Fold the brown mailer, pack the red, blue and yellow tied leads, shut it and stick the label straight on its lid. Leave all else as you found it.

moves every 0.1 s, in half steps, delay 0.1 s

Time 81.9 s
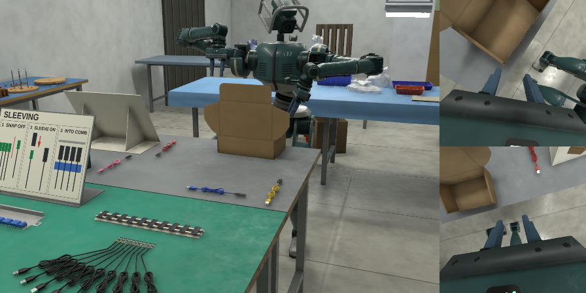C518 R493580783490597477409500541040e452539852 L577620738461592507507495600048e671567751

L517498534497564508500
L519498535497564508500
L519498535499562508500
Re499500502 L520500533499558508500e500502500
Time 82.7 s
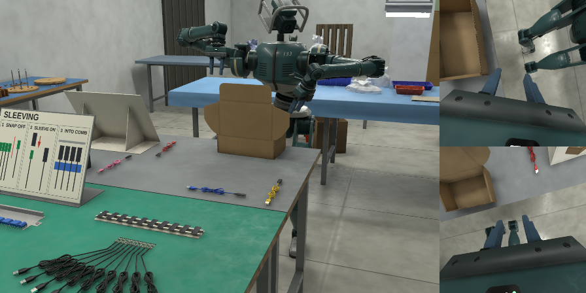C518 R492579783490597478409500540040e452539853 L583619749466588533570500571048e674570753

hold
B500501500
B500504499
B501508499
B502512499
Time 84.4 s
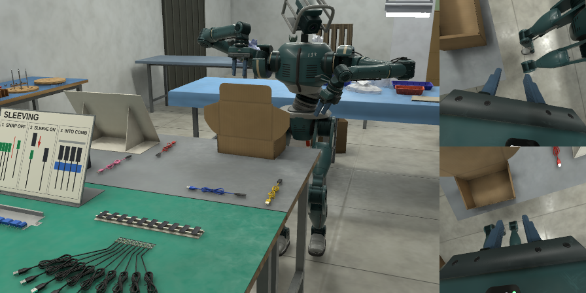C518 R523579768489597479410500543040e485539839 L612619731467588534572500569048e703570732

B505539495
B505539496
B505539496
B504539495
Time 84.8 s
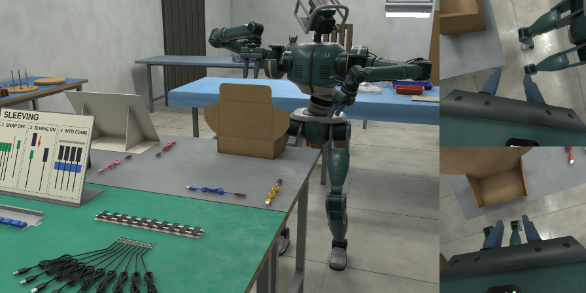C518 R535579761489597479410500544040e496539834 L624619724468588534573500569048e713570724

B504539495
B505538496
B505536496
B504535496
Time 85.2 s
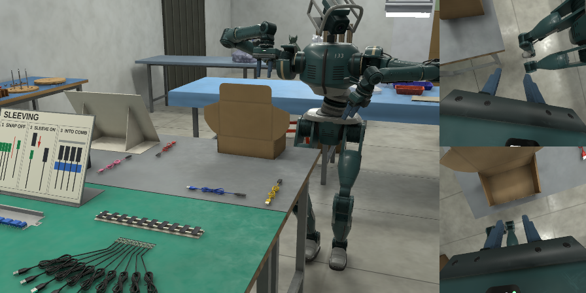C518 R549579754489597479411500545040e511539827 L637619715468588535574500568048e726570714

B504533496
B504532496
B504530497
B503528497
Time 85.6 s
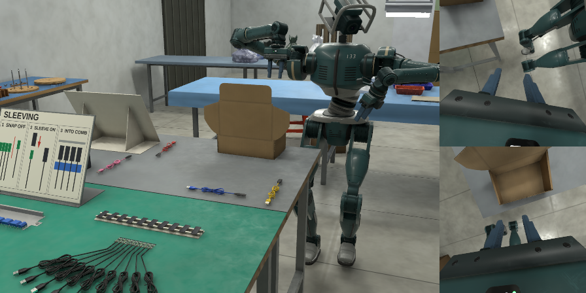C518 R562579746489597479412500547040e526539819 L650619706468588535575500567048e740570703

B503525497
B503522497
B502519498
B502517498
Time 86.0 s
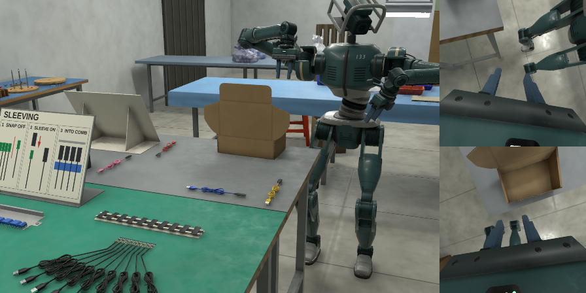C518 R570579741488597479412500547040e535539815 L657619701469588535575500566048e748570697

B502514498
B501511499
B501507499
B500504500
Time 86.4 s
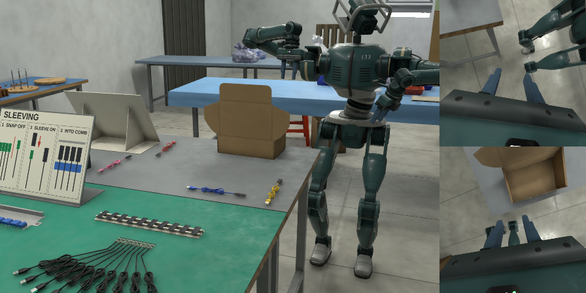C518 R573579739488597479412500548040e538539813 L661619698469588535575500566048e751570695

B500502500
B501502498
B503503496
B505506495
